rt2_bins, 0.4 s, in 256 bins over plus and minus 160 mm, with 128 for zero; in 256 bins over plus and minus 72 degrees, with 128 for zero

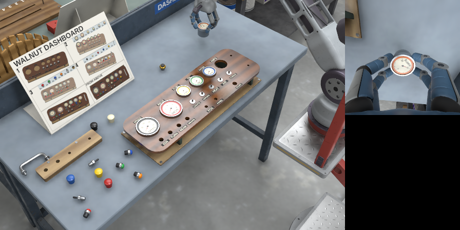R 952 -90 90, 0 0 -100, 98 19 0, 39, tips 19 -27 146, 18 28 146, -18 30 146, -18 -29 146. Base. Camera 1 1103 1184, 46 -48 -74, -72 -69 0

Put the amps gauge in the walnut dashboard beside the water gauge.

0 89 152 143 128 128 186 206 128 128 128 128 128 128 128 128 128 128 128 128 128 128 128
